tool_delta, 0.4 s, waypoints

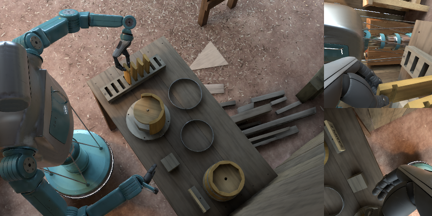R -13 1452 257, 49 42 76, -23 91 -35, 29, tips 15 24 124, 21 69 125, 4 69 125. L -156 1498 782, 35 74 -57, 81 7 58, 10, tips 15 -34 125, 21 -59 126, 5 -60 125. Base. Camera 1683, 2 94 35, 100 -2 0

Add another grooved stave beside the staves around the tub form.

R500501499500500500501t500500501i500500500m500500500 L440457518491499491490t501483494i499512496m500505498 B500500500
